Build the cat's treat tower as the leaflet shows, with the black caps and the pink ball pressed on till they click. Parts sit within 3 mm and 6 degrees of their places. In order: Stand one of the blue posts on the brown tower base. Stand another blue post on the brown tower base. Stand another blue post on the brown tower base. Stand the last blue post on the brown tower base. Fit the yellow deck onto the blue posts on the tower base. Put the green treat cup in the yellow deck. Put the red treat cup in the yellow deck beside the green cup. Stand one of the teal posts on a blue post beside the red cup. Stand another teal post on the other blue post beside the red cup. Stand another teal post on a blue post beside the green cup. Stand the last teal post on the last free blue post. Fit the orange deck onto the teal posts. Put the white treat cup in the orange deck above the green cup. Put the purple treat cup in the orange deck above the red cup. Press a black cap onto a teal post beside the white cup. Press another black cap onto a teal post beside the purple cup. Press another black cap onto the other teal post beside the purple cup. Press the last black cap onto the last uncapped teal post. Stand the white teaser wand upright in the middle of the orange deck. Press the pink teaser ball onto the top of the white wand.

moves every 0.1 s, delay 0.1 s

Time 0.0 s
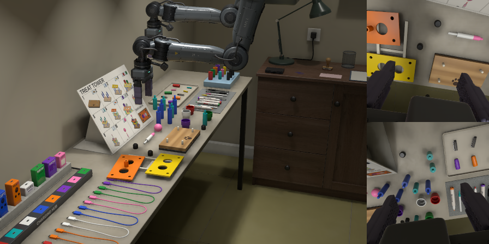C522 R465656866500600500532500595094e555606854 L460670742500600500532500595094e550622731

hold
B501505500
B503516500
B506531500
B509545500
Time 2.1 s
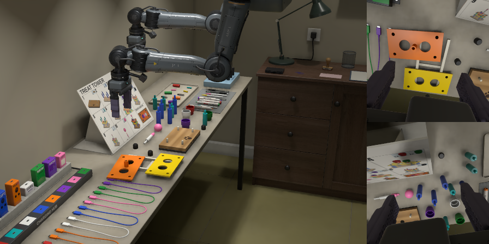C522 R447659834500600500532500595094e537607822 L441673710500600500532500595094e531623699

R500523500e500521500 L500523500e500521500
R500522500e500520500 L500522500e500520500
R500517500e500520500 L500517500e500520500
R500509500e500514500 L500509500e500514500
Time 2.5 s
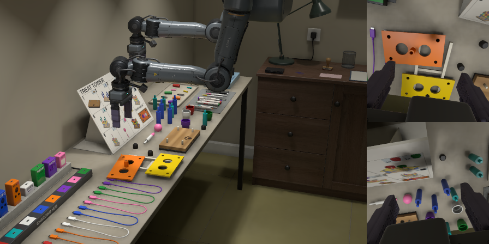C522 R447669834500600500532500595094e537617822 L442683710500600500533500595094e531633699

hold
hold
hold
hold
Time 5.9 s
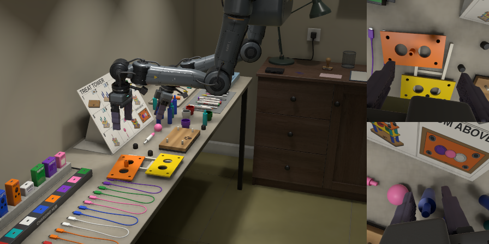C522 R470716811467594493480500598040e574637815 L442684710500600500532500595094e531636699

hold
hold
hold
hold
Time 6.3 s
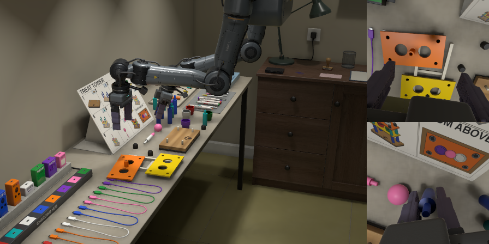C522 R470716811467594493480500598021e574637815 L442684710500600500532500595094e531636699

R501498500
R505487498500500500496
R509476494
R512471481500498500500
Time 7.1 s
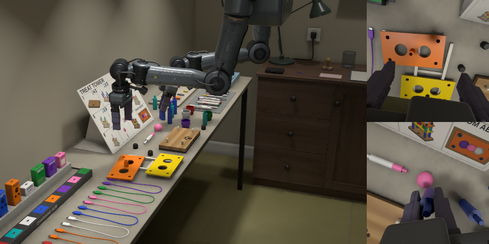C522 R476703798468594492476500597021e583638812 L442685710500600500532500595094e531636699

R506498448500493500500
R507498448500493500500
R506497447499493500500
R506497448499493500500
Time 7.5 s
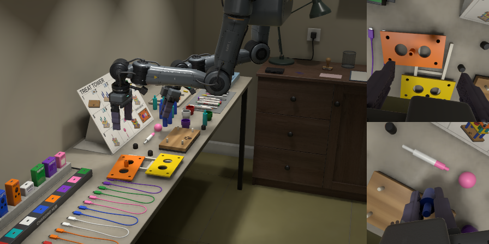C522 R479702775469594489466499594021e581638811 L442684710500600500532500595094e531636699

R506499450500494500500
R505502461500495500500
R503505475
R501504488500498500500
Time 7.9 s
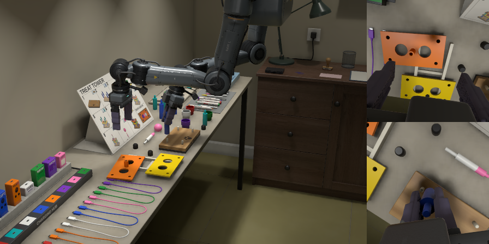C522 R482702754470594486457500590021e576637806 L441684710500600500532500595094e531636699

hold
hold
hold
R500504500499501501500
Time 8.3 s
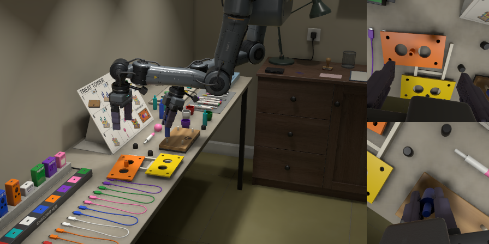C522 R482703751470594486456500590021e575636805 L442684710500600500532500595094e531636699

R500508500
R500510501
R500509500
R500511500
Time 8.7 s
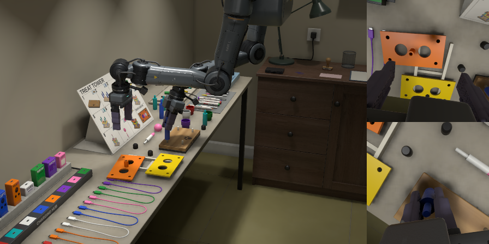C522 R482706751470594485456500590021e575636804 L442684710500600500532500595094e531636699

R500512500
R500508500
hold
hold
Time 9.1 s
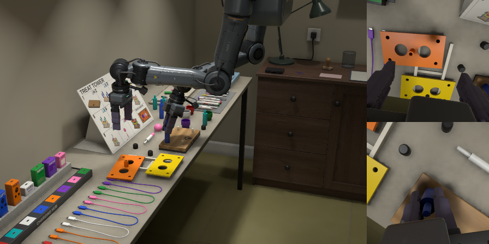C522 R482710751470594485456500590021e574636804 L442684710500600500532500595094e531636699

R500501500500500500515
hold
hold
hold
hold
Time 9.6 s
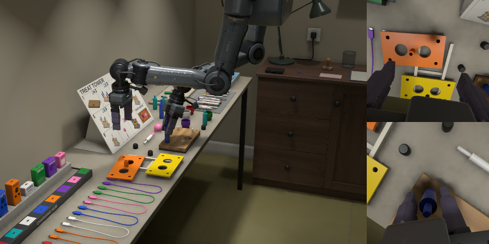C522 R482710751470594485456500590036e574636804 L442684710500600500532500595094e531636699

hold
R500492500
R500477500
R501464504
R501456510
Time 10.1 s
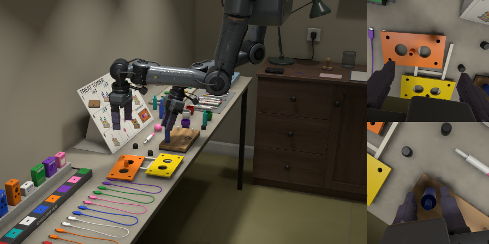C522 R482703751469594485456500590036e575636805 L442684710500600500532500595094e531636699

R502465524501500498504
R502484541502500497500
R503500553502500496500
R504506556502500496500
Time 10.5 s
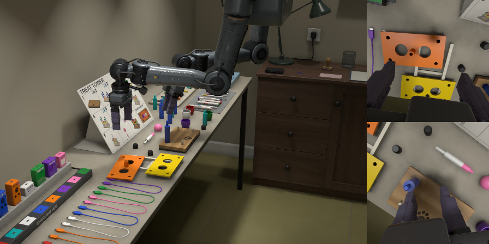C522 R483691765472595487456500590040e580638809 L441684710500600500532500595094e531636699

R504508555502500496500
R503508555502500496500
R503508555502500497500
R504508555502500497500
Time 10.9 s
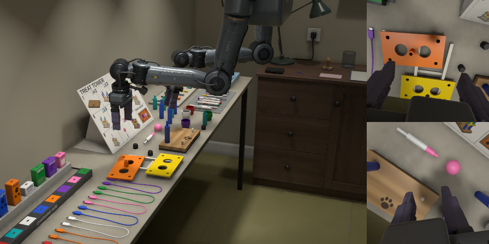C522 R484695789478597489456500590040e585638809 L441684710500600500532500595094e531636699

R503508555502500496500
R503508554502500496500
R503507549502500497500
R502505538501500498500
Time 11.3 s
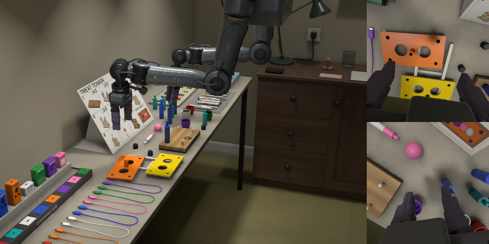C522 R486698814483598491456500590040e585638809 L441684710500600500532500595094e531636699

R501503524501500499500
R501502510501500499500
hold
hold
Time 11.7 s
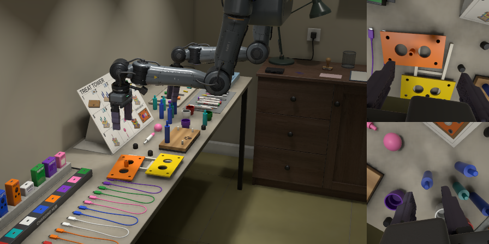C522 R486700822485599492456500590040e583638810 L442684710500600500532500595094e531636699

hold
R498510499
R496521498
R495528497
R495529497
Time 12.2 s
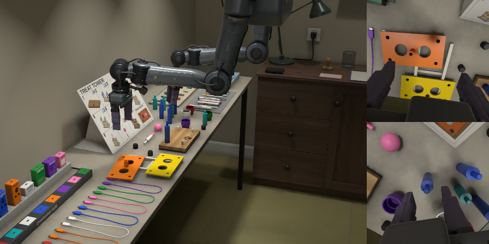C522 R485704822485599493456500590040e582638812 L442685710500600500532500595094e531636699

R496526498
R497520498
R499511499
hold
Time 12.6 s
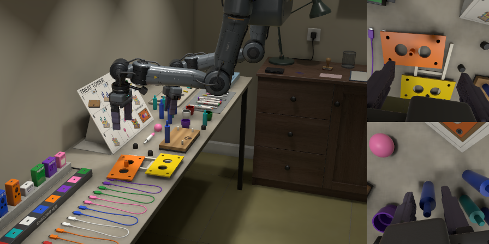C522 R483715821485599493456500590040e578638815 L441684710500600500532500595094e531636699

R500500500
R500500500500500500478
hold
hold
hold
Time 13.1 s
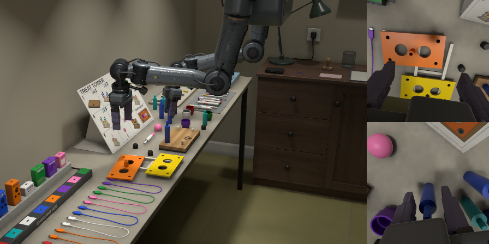C522 R483716821485599493456500590040e578638815 L442684710500600500532500595094e531636699

hold
hold
R500498499
R502486496
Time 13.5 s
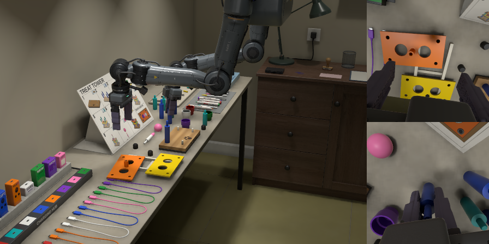C522 R483716821485599493456500590021e578638815 L442684710500600500532500595094e531636699

R505475490
R508474474
R510479458
R510485450
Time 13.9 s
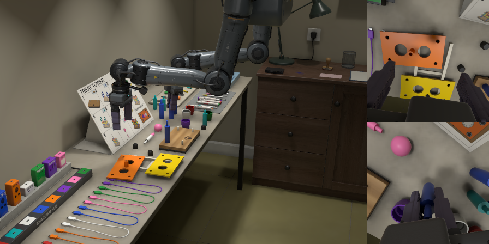C522 R486706813485599493456500590021e583638812 L442684710500600500532500595094e531636700

R509488450
R509490449
R509492448
R509494447
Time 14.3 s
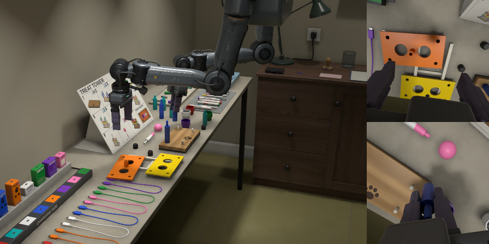C522 R490701790485599493456500590021e587638812 L442684710500600500532500595094e531636699

R509495448
R510497448
R510499447
R509500447
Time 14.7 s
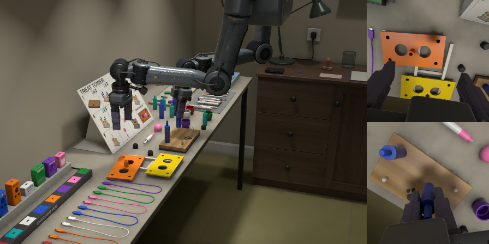C522 R495700767485599493456500590021e584638812 L442684710500600500532500595094e531636699

R508501450
R507506462
R504510477
R502508489
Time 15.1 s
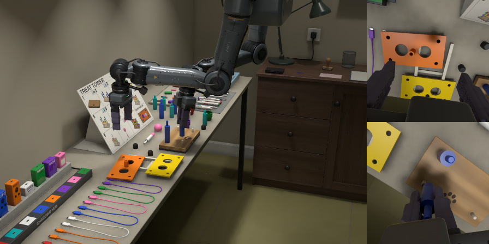C522 R498702748485599493456500590021e578637807 L441684710500600500532500595094e531636699

hold
hold
hold
hold
R500504501
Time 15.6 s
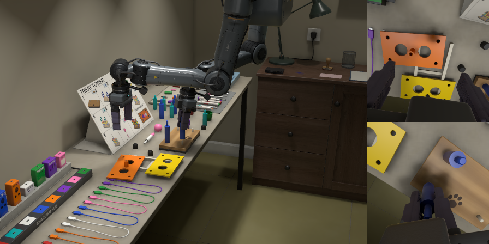C522 R499703746485599493456500590021e577637806 L442684710500600500532500595094e531636699

R500508501
R500509500
R500509500
R500511500
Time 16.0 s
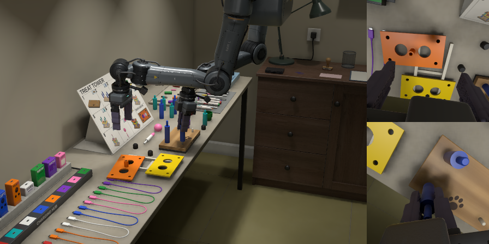C522 R499706746485599493456500590021e577637805 L442684710500600500532500595094e531636699

R500513500
R500508500
hold
hold
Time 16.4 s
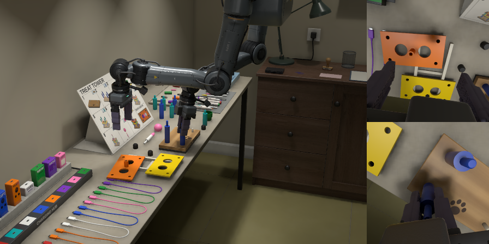C522 R499710746485599493456500590021e577637804 L442684710500600500532500595094e531636699

R500501501500500500515
hold
hold
hold
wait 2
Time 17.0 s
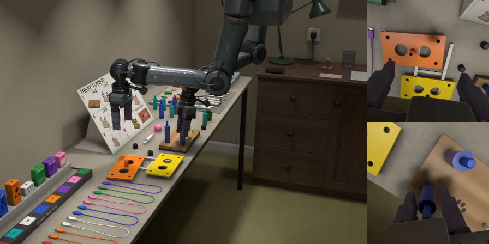C522 R499710746485599493456500590036e577637804 L442685710500600500532500595094e531636699

R500492500
R500479500
R500467500
R499457502
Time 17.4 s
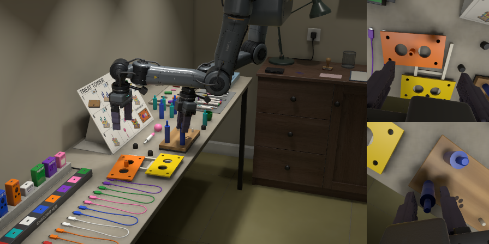C522 R499704746485599493456500590036e577637805 L442684710500600500532500595094e531636699

R496461513501500499504
R492476530
R488490543501500498500
R487500548501500497500
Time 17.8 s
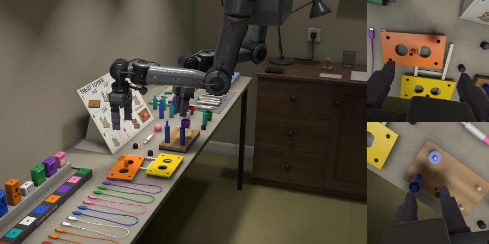C522 R496690755486599493456500590036e578637810 L441684710500600500532500595094e531636699

R487505549501500497500
R487507549502500498500
R487507549502500498500
R487507549502500498500
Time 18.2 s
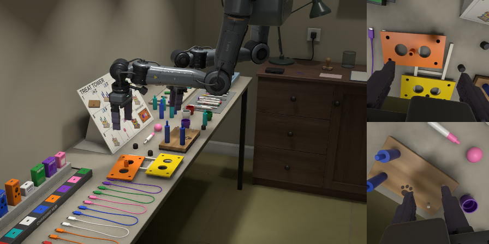C522 R490692777490599495456500590040e581638811 L442684710500600500532500595094e531636699

R487506548501500498500
R487506548501500498500
R487506548501500498500
R486506549502500498500
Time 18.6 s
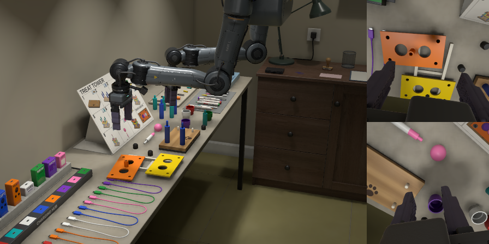C522 R484695798493600496455500590040e579638811 L442684710500600500532500595094e531636699

R487506549502501497500
R487506549
R487506548501500498500
R487507548502500498500
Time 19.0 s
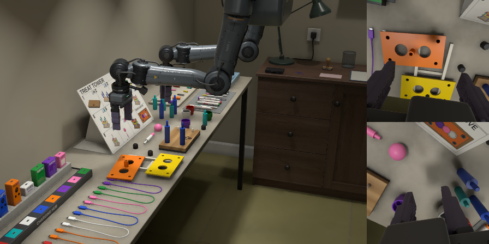C522 R478698820497600498456500590040e571636814 L442684710500600500532500595094e531636699

R488505543502500498500
R491504533
R495502519
R498501507
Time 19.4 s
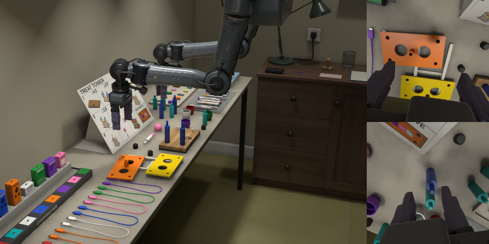C522 R473700837499600500456500590040e563634820 L441684710500600500532500595094e531636699

hold
R500500500
R500500500500500499500
hold
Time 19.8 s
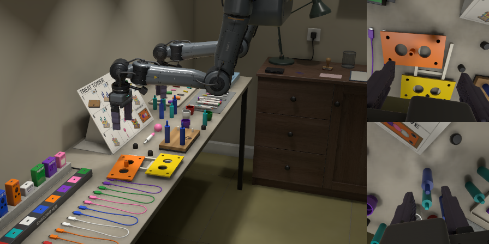C522 R473700838500600500456500590040e562634821 L442684710500600500532500595094e531636699

hold
R500510500
R501520500501500500500
R501527500
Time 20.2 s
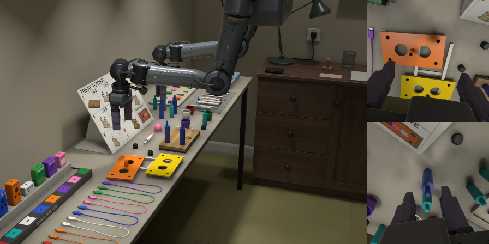C522 R473703838500600500456500590040e561633822 L441684710500600500532500595094e531636699

R500529500
R500525500
R500519500
R500510500
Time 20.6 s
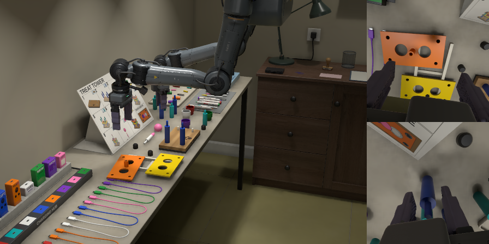C522 R474715838501600501456500590040e559632823 L442684710500600500532500595094e531636699

R500503500
hold
R500500500500500501478
hold
hold
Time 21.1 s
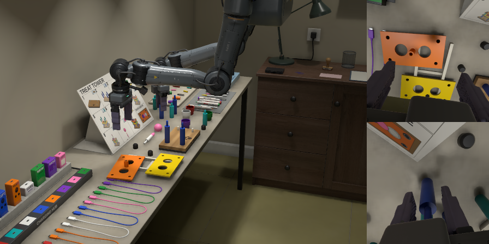C522 R473716838500600501456499590040e558632824 L441684710500600500532500595094e531636699

hold
hold
hold
R500498499
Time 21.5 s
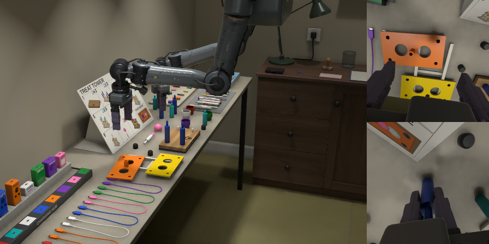C522 R473716838500600501456499590021e558632824 L442684710500600500532500595094e531636699

R501488497500500500496
R503478492
R508476480
R513480467
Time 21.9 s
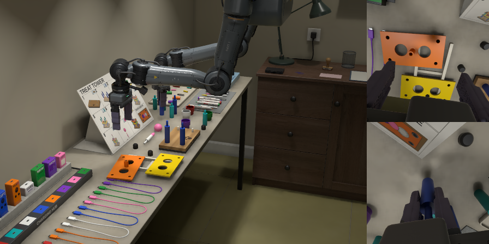C522 R474710835499600501456499590021e561633822 L441684710500600500532500595094e531636699

R516487459
R517492456
R517495456
R517496455499500499500
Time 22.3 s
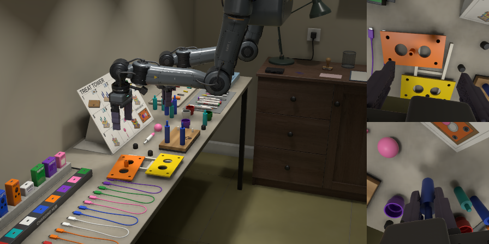C522 R482704817499600501456499590021e571636817 L442684710500600500532500595094e531636699

R517495455
R517494456
R518495456
R517497458
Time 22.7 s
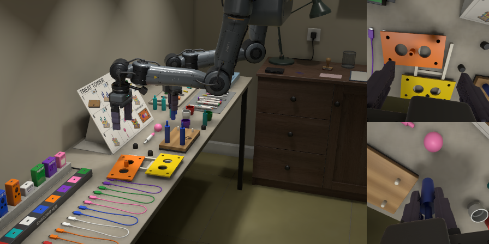C522 R489702797500600500456500590021e577637814 L442684710500600500532500595094e531636699

R512501468
R507505481
R503504492
R501501497
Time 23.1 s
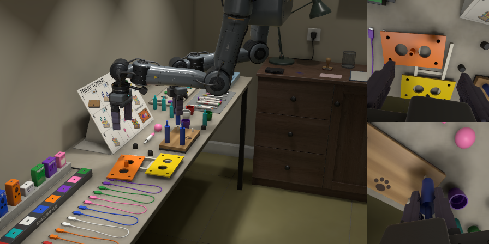C522 R494703785500600500456500590021e580638812 L441684710500600500532500595094e531636699

hold
hold
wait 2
R500504500
R500508500500500501500
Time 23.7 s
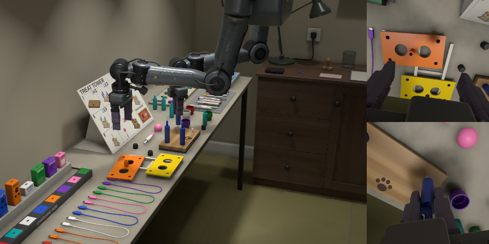C522 R494703785500600500456500590021e580638812 L442684710500600500532500595094e531636699

R500509500
R501509501
R500511500
R500512500
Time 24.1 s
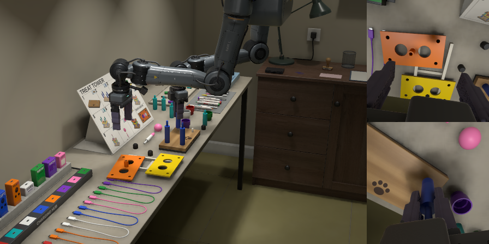C522 R494707785499600500456500590021e580638812 L442684710500600500532500595094e531636699

R500508500
hold
hold
R500501500500500500515
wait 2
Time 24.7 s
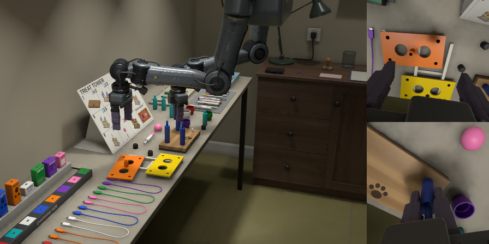C522 R494710785499600500456500590021e580638812 L442684710500600500532500595094e531636699

hold
R500500500
hold
R500492500 L506505499
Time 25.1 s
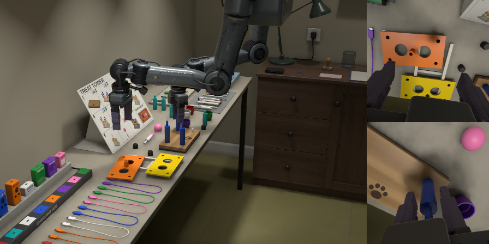C522 R494710785499600500456500590036e580638812 L442685710500600500532500595094e531636699

R500478500 L518514497
R501465503 L531523494500499500460
R501457509500498500500 L540529493500499500460
R499464522500497500504 L543532492500499500460
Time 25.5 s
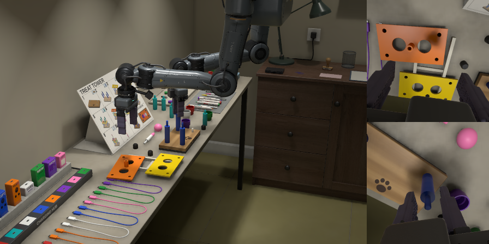C522 R494701785499600500456500590036e581638813 L449690709500600500532500595094e539638699

R497483539500495499500 L544532492
R496498551500494499500 L544532492500499500465
R496505554500494500500 L544532493
R496508553501495500500 L539529493500499500500
